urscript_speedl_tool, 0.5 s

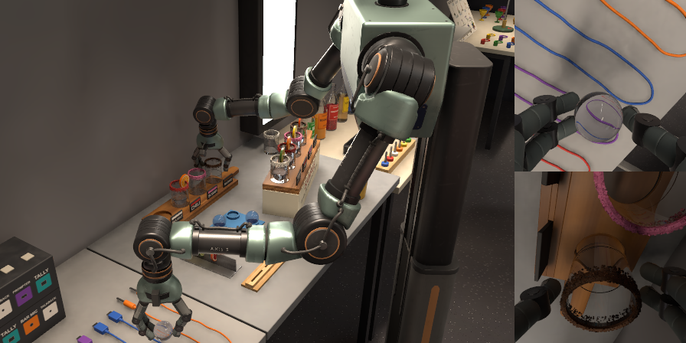R -149 898 1669, 4 97 23, -98 -1 21, 69, tips 0 -44 146, 12 43 147, -12 42 147. L -196 859 867, 0 100 -1, 100 0 -3, 35, tips 0 26 146, 12 -26 146, -12 -26 146. Base. Camera 970, 0 48 88, 100 0 0

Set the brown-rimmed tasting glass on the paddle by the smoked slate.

speedl(in_tool([-0.019, -0.001, -0.079, 0.00, 0.00, 0.00]), a=5) # right
rq_move(114) # right
set_thumb([0.000, 0.000, 0.000]) # right
set_index([0.000, 0.000, 0.000]) # right
set_middle([0.000, 0.000, 0.000]) # right
speedl(in_tool([0.000, 0.000, 0.000, 0.00, 0.00, 0.00]), a=5) # left
rq_move(214) # left
set_thumb([0.000, 0.000, 0.000]) # left
set_index([0.000, -0.003, 0.003]) # left
set_middle([0.000, -0.002, 0.002]) # left
set_base([0.000, 0.000, 0.000])
